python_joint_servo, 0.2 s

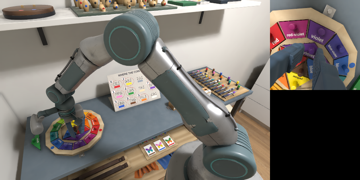R joints -21 39 95 2 44 33, 579 215 875, 1 3 -100, 23 97 3, 22. Torso joints 145. Base. Camera 68 364 1467, 53 -61 -59, -75 -66 1
arm.servo_j([-0.363, 0.687, 1.663, 0.035, 0.773, 0.568])
arm.gripper.move(0.022)
torso.move(0.145)
base.move(0.000, 0.000, 0.000)

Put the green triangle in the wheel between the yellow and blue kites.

arm.servo_j([-0.361, 0.664, 1.653, 0.034, 0.808, 0.568])
